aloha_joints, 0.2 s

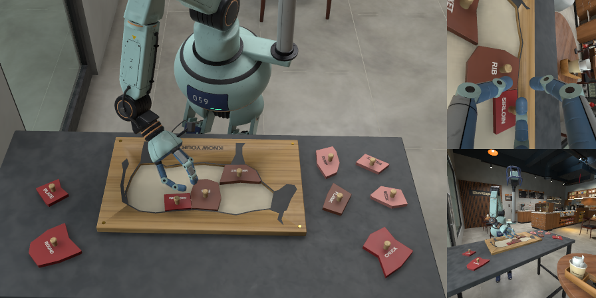R joints 10 33 120 -90 -53 85, 469 110 72, 33 74 -59, 92 -10 39, 29, tips 0 -23 147, 18 11 146, -20 12 146. Torso joints 265. Base. Camera 1291 498 1194, -63 -23 -74, -34 94 0
[0.178, 0.574, 2.094, -1.576, -0.928, 1.483, 0.20, 0.000, -0.023, 0.147, 0.018, 0.011, 0.146, -0.020, 0.012, 0.146, 0.265, 0.000, 0.000, 0.000]

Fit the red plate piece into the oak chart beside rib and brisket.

[0.282, 0.582, 2.047, -1.646, -0.961, 1.531, 0.21, 0.000, -0.023, 0.147, 0.020, 0.012, 0.147, -0.020, 0.012, 0.146, 0.265, 0.000, 0.000, 0.000]
